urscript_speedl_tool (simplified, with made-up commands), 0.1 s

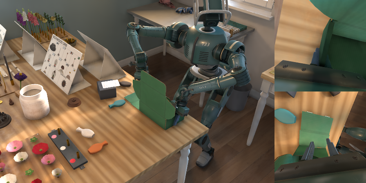R 32 997 1495, 6 100 7, 43 -9 90, 41. L 213 1088 1237, -26 94 -20, -63 -1 78, 9. Base. Camera 1109, 0 57 82, 100 0 0

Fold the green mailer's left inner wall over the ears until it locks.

right: speedl(in_tool([-0.005, 0.037, -0.006, 0.05, 0.02, -0.73]), a=5)
right: rq_move(161)
left: speedl(in_tool([-0.024, -0.172, -0.010, -0.01, 0.04, -0.01]), a=5)
left: rq_move(255)
set_base([0.000, 0.000, 0.00])
